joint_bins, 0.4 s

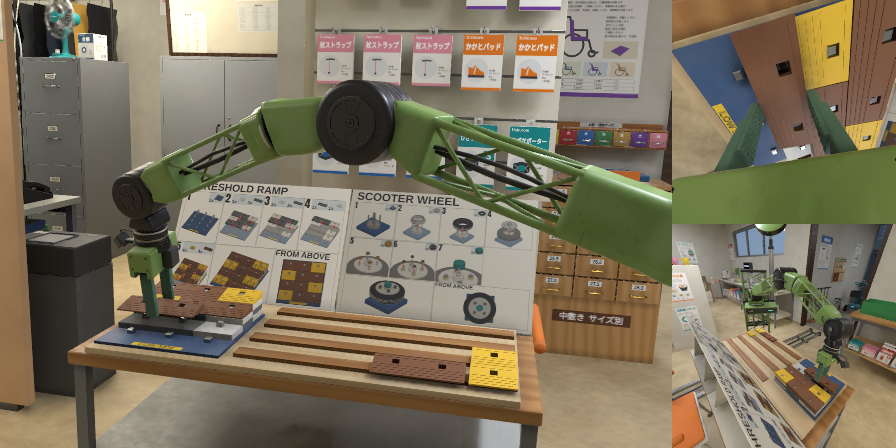R joints -15 68 46 -13 64 -8, 1143 244 64, 10 -19 -98, 47 -86 21, 56. Torso joints 586. Base. Camera 48 969 478, 65 -74 -19, -75 -67 3

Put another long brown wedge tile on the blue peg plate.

128 129 128 128 127 128 115 128 128 128 128
